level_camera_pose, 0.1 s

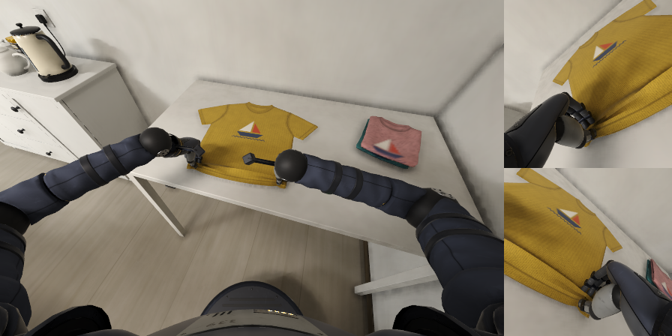R 94 521 372, -1 100 0, 23 0 97, 12, tips 15 30 125, 21 56 126, 4 57 125, -12 54 122, -28 57 109. L -200 521 440, 0 100 0, -23 0 -97, 5, tips 14 -35 125, 21 -56 126, 4 -54 126, -12 -56 122, -28 -58 109. Base. Head 0 52. Camera 537, 0 78 62, 100 0 0
R523630343499600500523500597012t500500500i500500500m500500500r500500500l500500500 L450630360500600500477500403005t500500500i500500500m500500500r500500500l500500500 B500500500 E500500

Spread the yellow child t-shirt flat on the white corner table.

R524631343499600500523500597000t500508500i500494500m500495500r500494500l500495500 L450631360500600500477500403000t501499499i500506500m500505500r500506500l501506500
